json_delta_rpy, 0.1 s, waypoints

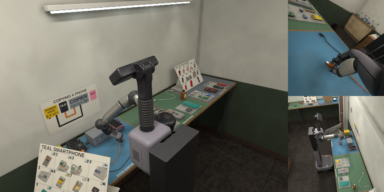R 448 -123 50, 18 -26 -95, -90 -43 -5, 3, tips 12 29 104, 20 45 105, 5 46 105, -8 35 48. Base. Camera -450 508 917, 63 -64 -44, -72 -69 -5

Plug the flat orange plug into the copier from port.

{"arm": {"position": {"x": 3.8, "y": 12.7, "z": 22.6}, "rotation": {"roll": 2.9, "pitch": -9.7, "yaw": 6.8}, "grip": 0.00, "thumb": {"thumb_x": 1.3, "thumb_y": 12.7, "thumb_z": -4.0}, "index": {"index_x": -1.8, "index_y": -6.6, "index_z": -2.6}, "middle": {"middle_x": -0.2, "middle_y": -5.3, "middle_z": -2.4}, "ring": {"ring_x": 0.0, "ring_y": 0.1, "ring_z": -0.1}}, "base": {"forward": 0.1, "left": 0.6, "turn_left": 0.0}}
